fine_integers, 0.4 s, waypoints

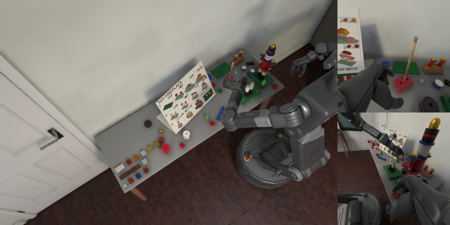R 270 -247 179, -37 34 -87, 68 73 0, 24, tips 15 20 124, 15 74 126, 7 43 74, -10 40 66, -22 39 59. L 528 104 98, 24 -56 -79, -92 -40 0, 43, tips 15 -7 124, 15 -87 125, 6 -44 74, -10 -40 66, -22 -39 59. Base. Camera -176 950 1684, 42 -18 -89, -54 -84 -8
27020,-24737,17863,-9613,-24613,-2619,2373,1506,1990,12397,1516,7397,12561,666,4329,7375,-998,4026,6561,-2157,3937,5949,52829,10375,9843,22375,-14637,7635,4344,1503,-671,12410,1501,-8662,12529,570,-4367,7425,-1005,-4013,6577,-2162,-3944,5939,0,0,0

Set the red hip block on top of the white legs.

27016,-24769,17849,-9592,-24598,-2644,2455,1506,1999,12398,1516,7385,12562,665,4400,7331,-1000,4026,6540,-2137,3915,5956,56045,10091,7383,23574,-12816,8550,4338,1501,-756,12409,1501,-8587,12527,569,-4368,7435,-1007,-4017,6592,-2142,-3951,5933,-21,31,1
